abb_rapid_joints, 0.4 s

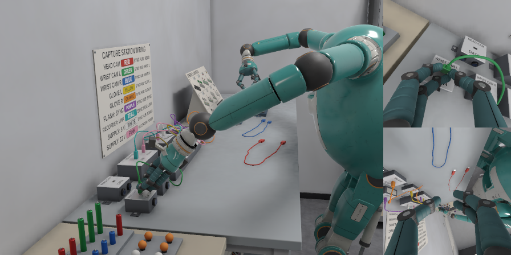R joints 67 91 -64 92 -33 77 16, 414 -309 1004, -12 74 -67, -97 7 25, 23, tips 0 -21 145, 12 19 147, -12 19 147. L joints 58 85 -74 71 -80 17 -67, 595 589 869, 71 5 -70, 31 -92 25, 1, tips 0 11 145, 12 -15 146, -12 0 143. Torso joints 473. Base. Camera 200 1553 1275, 25 -94 -24, -97 -25 -3
T_ROB_R: MoveAbsJ [67.4,91.4,-64.2,92.0,-33.2,76.8,16.0], vmax, fine, tool0;
T_ROB_R: g_MoveTo 22.7;
T_ROB_R: Set_thumb [0.0,-20.6,145.5];
T_ROB_R: Set_index [11.5,19.3,146.8];
T_ROB_R: Set_middle [-11.5,19.2,146.7];
T_ROB_L: MoveAbsJ [58.2,84.8,-74.1,70.7,-80.2,17.0,-67.1], vmax, fine, tool0;
T_ROB_L: g_MoveTo 1.0;
T_ROB_L: Set_thumb [0.0,10.6,144.7];
T_ROB_L: Set_index [11.5,-15.4,146.5];
T_ROB_L: Set_middle [-11.5,0.5,143.2];
Set_torso [472.6];
Set_base [0.0,0.0,0.0];

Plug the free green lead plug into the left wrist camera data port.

T_ROB_R: MoveAbsJ [67.6,91.5,-64.1,92.1,-33.3,76.8,16.3], vmax, fine, tool0;
T_ROB_R: g_MoveTo 22.6;
T_ROB_R: Set_thumb [0.0,-19.9,144.8];
T_ROB_R: Set_index [11.5,19.1,146.8];
T_ROB_R: Set_middle [-11.5,19.5,146.8];
T_ROB_L: MoveAbsJ [58.1,84.4,-73.8,70.2,-79.3,17.9,-68.3], vmax, fine, tool0;
T_ROB_L: g_MoveTo 0.0;
T_ROB_L: Set_thumb [0.0,4.6,142.7];
T_ROB_L: Set_index [11.5,-8.4,144.4];
T_ROB_L: Set_middle [-11.5,1.8,142.7];
